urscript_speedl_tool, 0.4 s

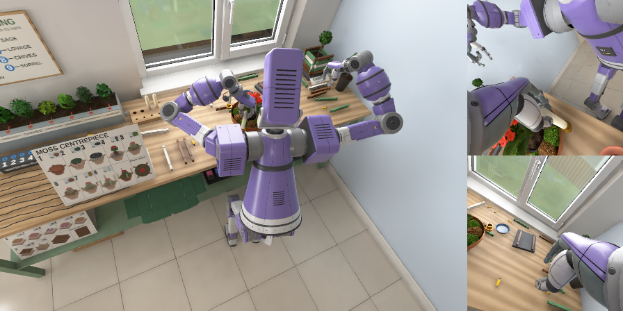R 550 791 979, 0 100 1, -30 -1 95, 22, tips 15 21 124, 15 73 125, 6 43 74, -10 40 66. L 142 910 822, 0 100 0, -100 0 10, 12, tips 15 -33 124, 24 -59 125, 7 -62 125, -10 -43 55. Base. Camera 1947, 8 84 53, 100 -9 0

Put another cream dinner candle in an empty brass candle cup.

speedl(in_tool([0.000, 0.000, 0.000, 0.00, 0.00, 0.00]), a=5) # right
rq_move(197) # right
set_thumb([0.000, 0.000, 0.000]) # right
set_index([0.000, 0.000, 0.000]) # right
set_middle([0.000, 0.000, 0.000]) # right
set_ring([0.000, 0.000, 0.000]) # right
speedl(in_tool([0.001, 0.000, 0.025, 0.00, 0.00, 0.00]), a=5) # left
rq_move(255) # left
set_thumb([0.000, 0.000, 0.000]) # left
set_index([0.000, 0.000, 0.000]) # left
set_middle([0.000, 0.000, 0.000]) # left
set_ring([0.000, 0.000, 0.000]) # left
set_base([0.000, 0.000, 0.000])
